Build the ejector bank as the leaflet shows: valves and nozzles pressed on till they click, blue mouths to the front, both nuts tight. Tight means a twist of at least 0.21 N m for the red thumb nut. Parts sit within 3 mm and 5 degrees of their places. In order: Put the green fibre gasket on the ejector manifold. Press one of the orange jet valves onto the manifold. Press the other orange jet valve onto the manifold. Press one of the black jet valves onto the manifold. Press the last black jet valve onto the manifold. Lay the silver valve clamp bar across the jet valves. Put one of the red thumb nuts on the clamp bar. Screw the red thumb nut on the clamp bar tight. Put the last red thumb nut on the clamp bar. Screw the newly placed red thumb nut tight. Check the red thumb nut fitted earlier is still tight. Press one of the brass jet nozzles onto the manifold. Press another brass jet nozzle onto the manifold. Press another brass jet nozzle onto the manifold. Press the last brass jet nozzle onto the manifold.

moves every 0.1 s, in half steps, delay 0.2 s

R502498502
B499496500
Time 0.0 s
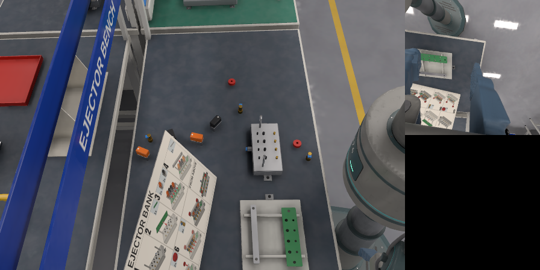C555 R578728295500600501483501401090e606587345

B497487500
B494474500
B492462500
B490452499
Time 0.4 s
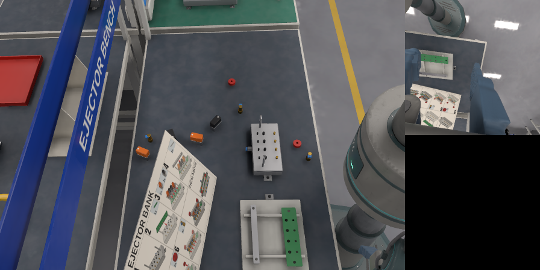C555 R580728300500600501483501401090e608587351

B488444499
B486440500
B486439500
B487441499
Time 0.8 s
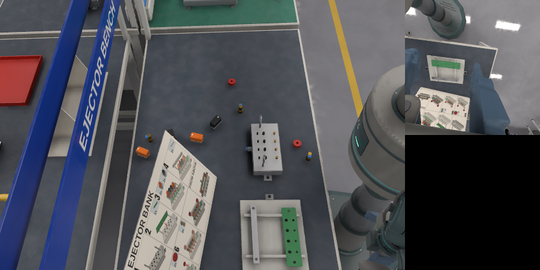C555 R589728323500600501483501402090e617587373

B488446499
B490454500
B493465500
B495477500
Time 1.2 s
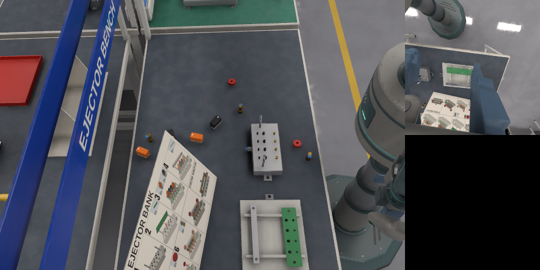C555 R598728345500600500482500402090e626587394

B497490500
hold
hold
hold
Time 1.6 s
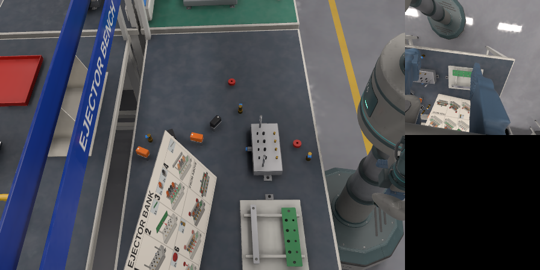C555 R601728351500600500482500402090e629587400

hold
hold
hold
hold
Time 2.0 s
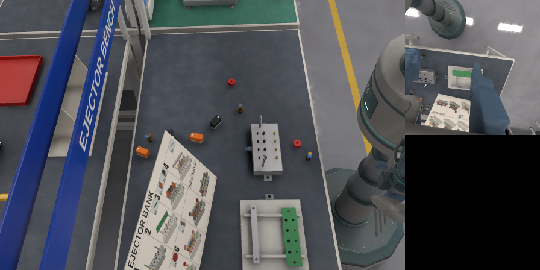C555 R601728351500600501482501402090e629587400

hold
R502496502
R503494504e506508509
Re509516515
